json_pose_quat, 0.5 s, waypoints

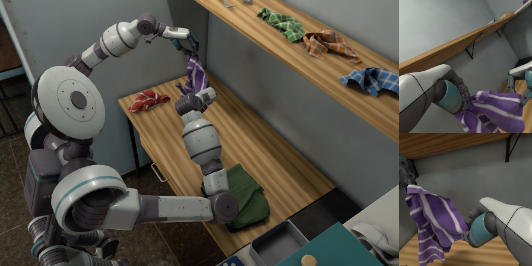R 728 155 1188, 25 64 -73, 97 -18 17, 0, tips 21 50 152, 29 68 154, 6 67 153. L 763 315 1344, 41 -29 -86, -70 51 -50, 0, tips 21 -51 152, 30 -70 154, 5 -71 154. Base. Camera 16 -878 2212, 40 58 -71, 84 -54 2
{"right": {"position": [0.728, 0.155, 1.188], "rotation": [0.167, -0.696, -0.616, -0.329], "gripper": 0.000, "thumb": [0.021, 0.050, 0.152], "index": [0.029, 0.068, 0.154], "middle": [0.006, 0.067, 0.153]}, "left": {"position": [0.763, 0.315, 1.344], "rotation": [0.123, -0.439, 0.860, -0.229], "gripper": 0.000, "thumb": [0.021, -0.051, 0.152], "index": [0.030, -0.070, 0.154], "middle": [0.005, -0.071, 0.154]}, "base": [0.000, 0.000, 0.000]}

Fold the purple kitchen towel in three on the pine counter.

{"right": {"position": [0.737, 0.113, 1.248], "rotation": [0.047, -0.700, -0.667, -0.251], "thumb": [0.025, 0.077, 0.140], "index": [0.029, 0.050, 0.146], "middle": [0.006, 0.060, 0.150]}, "left": {"position": [0.762, 0.316, 1.343], "rotation": [0.119, -0.439, 0.860, -0.229], "thumb": [0.025, -0.076, 0.141], "index": [0.029, -0.052, 0.147], "middle": [0.007, -0.063, 0.150]}}
